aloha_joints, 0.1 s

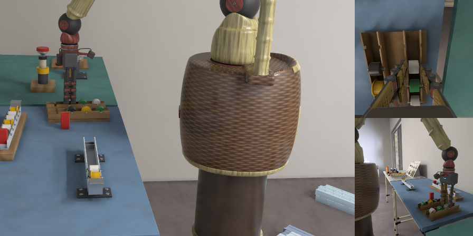R joints 22 41 34 73 -1 31 -38, 620 -236 59, 0 -1 -100, 28 -96 1, 31. Torso joints 398. Camera 229 1807 668, -1 -95 -31, -100 -1 7
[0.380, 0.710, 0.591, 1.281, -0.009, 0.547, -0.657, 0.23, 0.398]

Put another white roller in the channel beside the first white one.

[0.380, 0.712, 0.590, 1.280, -0.009, 0.547, -0.657, 0.14, 0.398]
